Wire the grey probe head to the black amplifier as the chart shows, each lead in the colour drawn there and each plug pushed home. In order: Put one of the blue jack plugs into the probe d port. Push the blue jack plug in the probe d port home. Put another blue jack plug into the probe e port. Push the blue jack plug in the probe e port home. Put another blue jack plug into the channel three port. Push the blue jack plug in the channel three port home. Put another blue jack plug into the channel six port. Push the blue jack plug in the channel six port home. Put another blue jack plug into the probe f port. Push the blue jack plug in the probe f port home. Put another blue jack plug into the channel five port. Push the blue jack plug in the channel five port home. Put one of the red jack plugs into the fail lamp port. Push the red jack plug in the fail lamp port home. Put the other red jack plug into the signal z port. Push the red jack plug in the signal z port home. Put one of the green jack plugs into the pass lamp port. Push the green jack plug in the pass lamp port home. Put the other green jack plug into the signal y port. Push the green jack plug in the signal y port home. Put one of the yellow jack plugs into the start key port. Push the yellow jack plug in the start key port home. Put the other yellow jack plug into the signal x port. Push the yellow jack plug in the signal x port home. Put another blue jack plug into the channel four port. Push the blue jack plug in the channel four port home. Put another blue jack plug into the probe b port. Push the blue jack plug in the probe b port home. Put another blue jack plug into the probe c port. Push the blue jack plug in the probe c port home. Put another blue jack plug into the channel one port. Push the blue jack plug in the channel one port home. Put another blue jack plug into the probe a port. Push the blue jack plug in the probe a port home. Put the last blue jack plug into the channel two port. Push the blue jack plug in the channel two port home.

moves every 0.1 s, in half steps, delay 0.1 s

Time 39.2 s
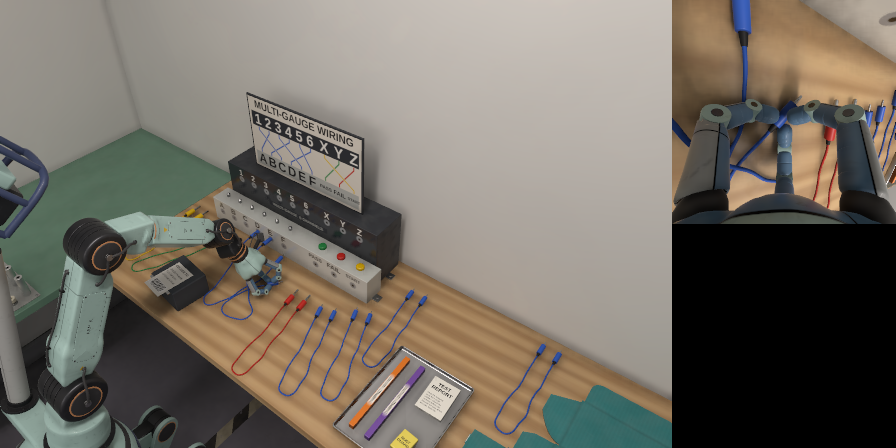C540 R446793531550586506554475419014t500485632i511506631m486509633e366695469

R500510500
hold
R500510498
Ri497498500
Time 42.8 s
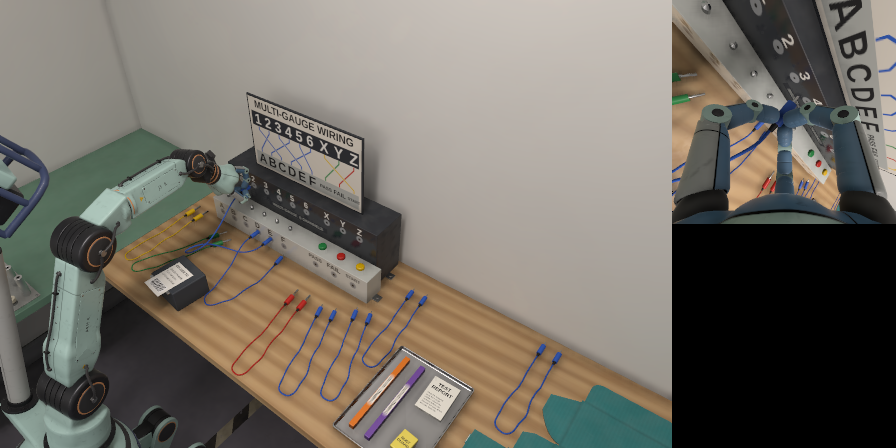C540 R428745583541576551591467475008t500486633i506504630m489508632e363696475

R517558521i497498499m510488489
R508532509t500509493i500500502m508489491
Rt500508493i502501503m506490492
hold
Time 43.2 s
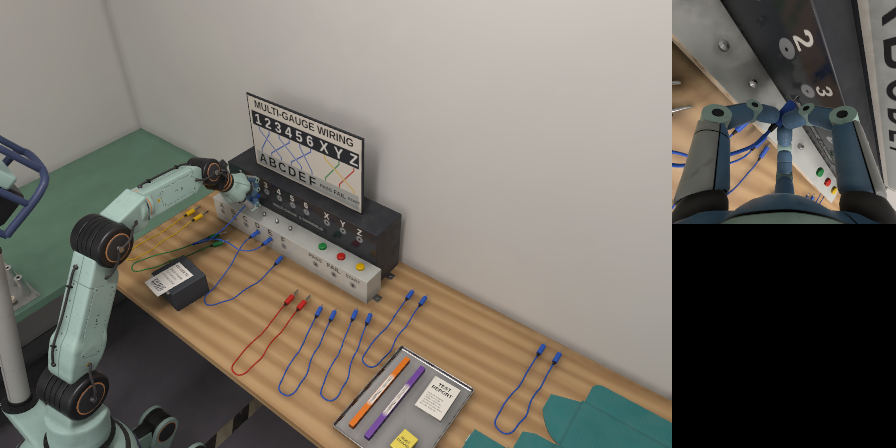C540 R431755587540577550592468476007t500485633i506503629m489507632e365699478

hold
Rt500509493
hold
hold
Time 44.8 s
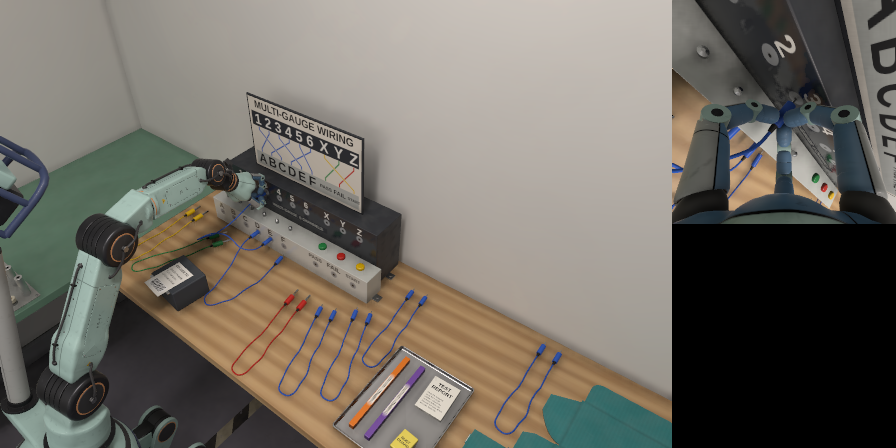C540 R435755590546571554589465471009t500485632i507504630m488507632e365700479

R501502504519506486500i497498498m509490491
R499502506514504489500i499499499m508491492
R499500504507502494500i497498498m509490491
R500500502i499499500m508491492
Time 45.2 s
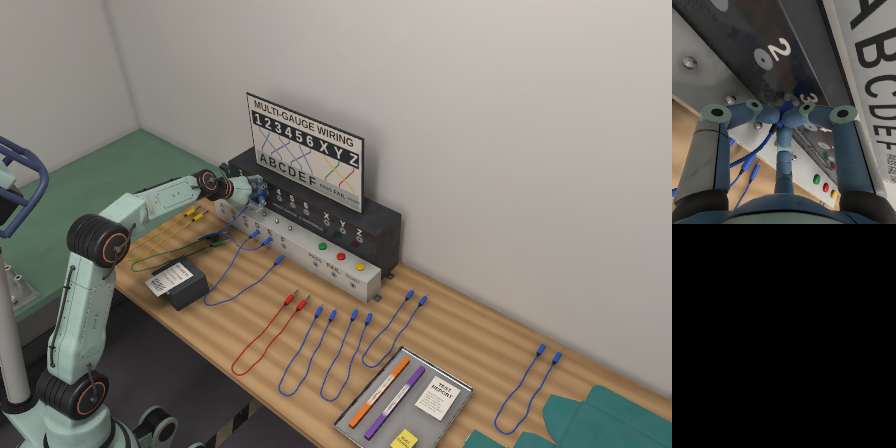C540 R435755591554559560584461463008t500486632i507503630m488507632e364698477

Ri498498499m510490491
Rt500511492i497498498m511489490
Ri496497498
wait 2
R500500500
Rt500509494i497498498m509492492
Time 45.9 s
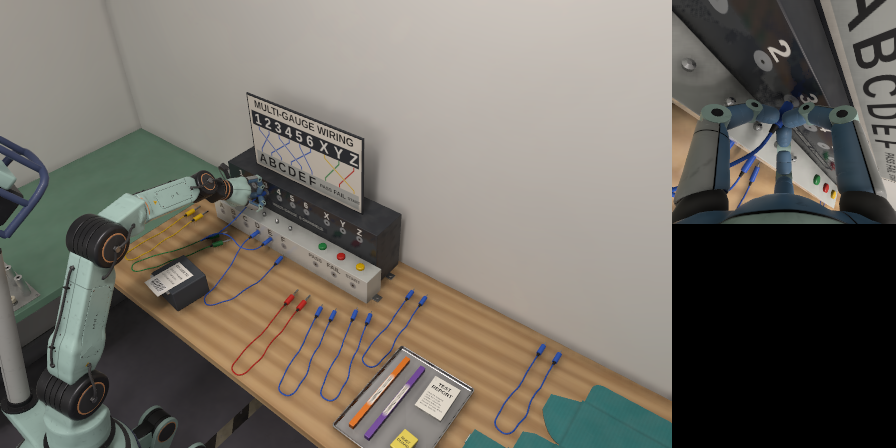C540 R435755591554559560584461463008t500486633i506503630m488507632e364698477

Rt500503498i499499499m503497498
Rt500499500i501500500m499500500
Rt500497500i503502500m497502500
Rt500496500m497502500
R498500498i503502500
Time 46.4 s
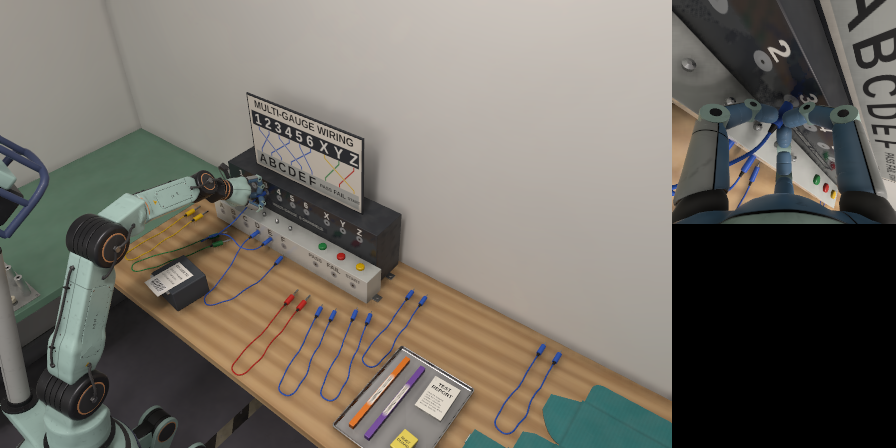C540 R435755591554559560584461463013t500483633i508504630m486508632e364698477

Rt500499500i505503501m499500500
R500500500t500501500i505503502
R500500500i504503502
R497500495498496500500i503502502
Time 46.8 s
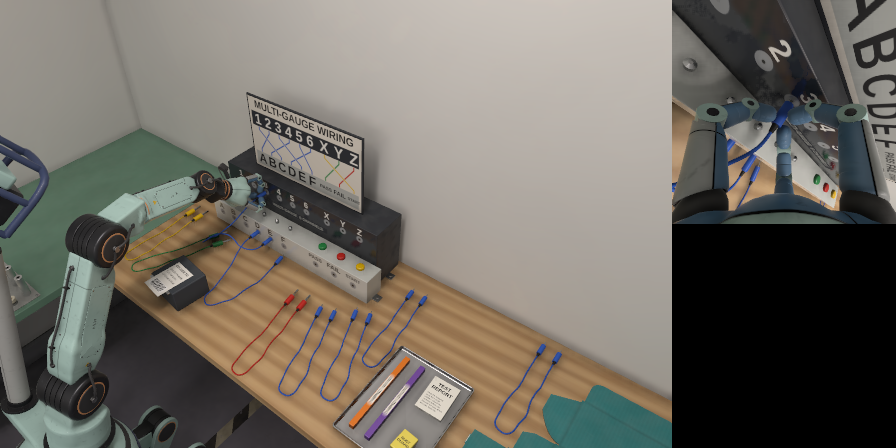C540 R435755591554559560584461463017t500482633i513507631m485508632e363698477

R492502489496492501500
R489506488496492501500i501501501
R489510488496492501500
hold
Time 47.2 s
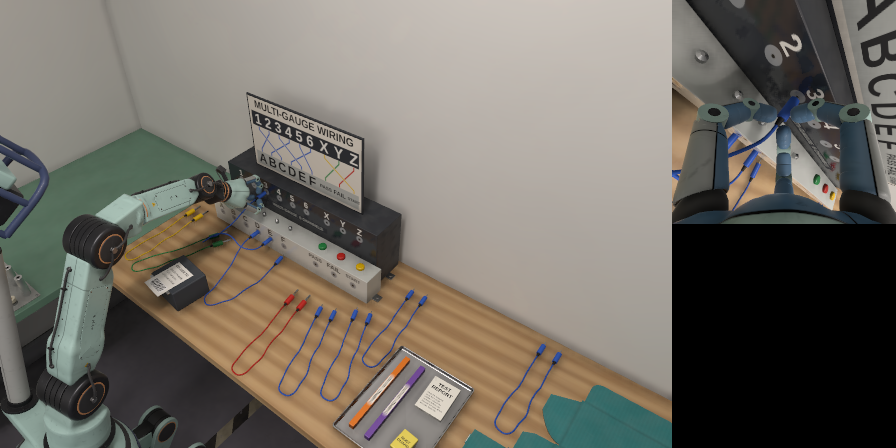C540 R432756589550561561586460469019t500483633i515508632m485508632e363696474

R498502498
hold
Rt500505500i496498500m504498500
hold
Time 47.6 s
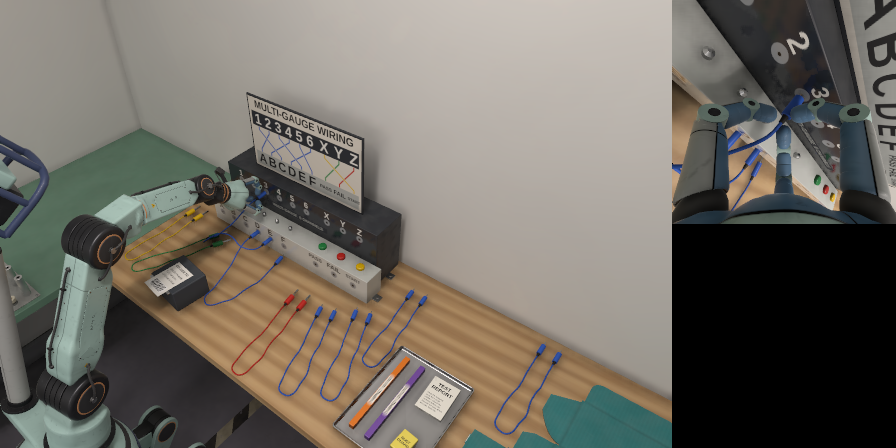C540 R432757589550561562587461469017t500484633i514508633m485508632e363696474

Rt500505500i496498500m504498500
Rt500504500i496497500m504498500
Rt500504500i500499500m504498500
Rt500505500i501500500m504498500
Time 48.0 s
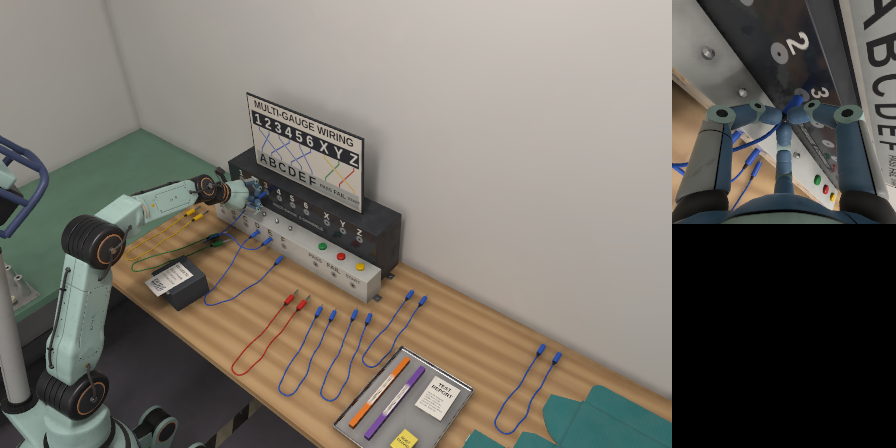C540 R432756589550561562587461469007t500490633i511506633m490506633e363696474

Rt500501499i497498498m502499499
Rt500504497i493496496m506497496
Ri492496495m506496495
Ri494497497m505497496
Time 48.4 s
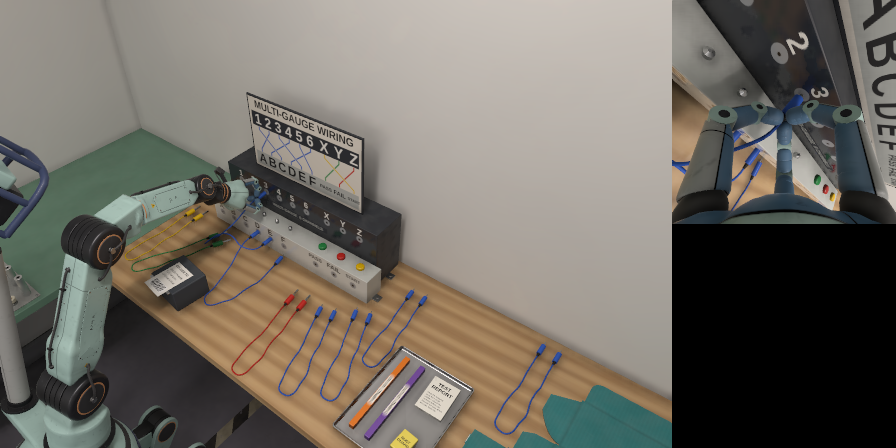C540 R432756588550561562587461469004t500491633i509505632m491506633e363696474

hold
R502498500i497498499m505496497
R502494502t500504497i496498498m506495496
R503494504t500505497m507495495
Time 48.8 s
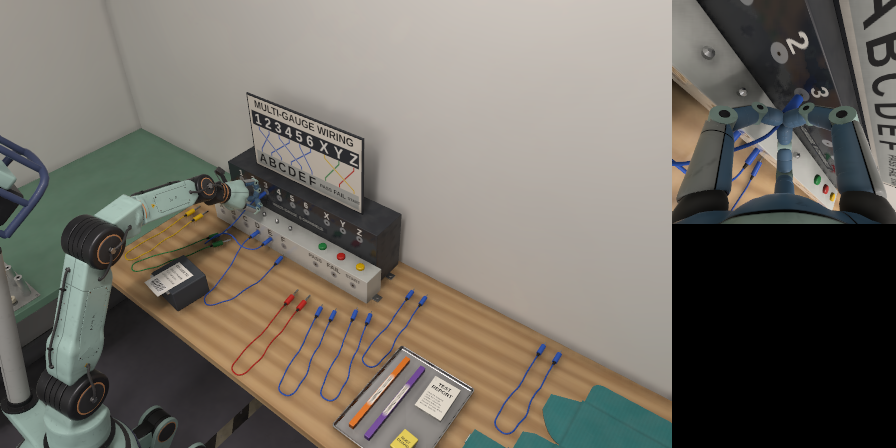C540 R432756588550561561587461469002t500491632i506503630m491506633e363696474

R506498507t500506496i495497497m508495494
R508502511i495497496m509494494
R508502511t500507496i494497496m509494493
R509500512t500508495i494496495m510494492
